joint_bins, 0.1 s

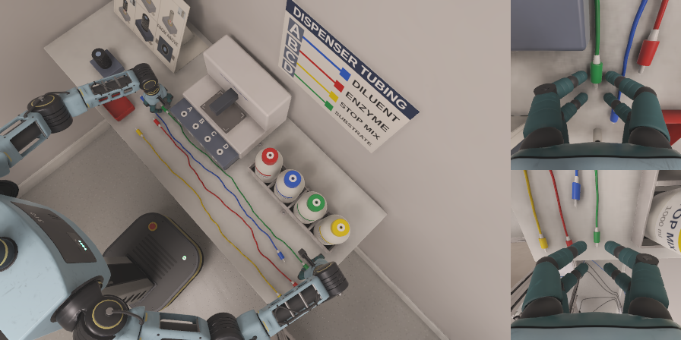R joints 42 56 -29 53 63 -89 -10, 486 -553 112, 1 6 -100, 99 -10 0, 23, tips 19 -20 131, 19 20 131, -19 20 131, -19 -20 131. L joints 55 27 -62 47 57 -77 11, 576 294 16, 0 6 -100, -100 9 0, 24, tips 19 20 131, 19 -19 131, -19 -20 131, -19 20 131. Torso joints 769. Base. Camera 393 -377 1197, 19 17 -97, 67 -74 1

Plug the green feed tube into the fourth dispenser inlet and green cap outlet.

128 128 128 128 128 128 128 53 128 128 128 128 128 128 128 128 128 128 128 128 128 128 128 128 128 128 128 31 128 128 128 128 128 128 128 128 128 128 128 128 128 128 128 128
